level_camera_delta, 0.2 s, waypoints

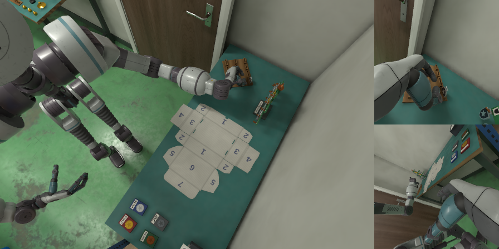R -595 1098 143, 25 3 97, 93 26 -25, 119, tips 21 -14 152, 30 130 154, 6 130 155. L 334 1111 699, 77 62 15, 21 -2 -98, 6, tips 24 -39 133, 26 -77 135, 9 -54 93. Base. Camera 1183, 0 94 34, 100 0 0

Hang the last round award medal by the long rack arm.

R500500500t500500500i500500500m500500500 L507505502501500500500t500500500i500500500m500500500 B500500500
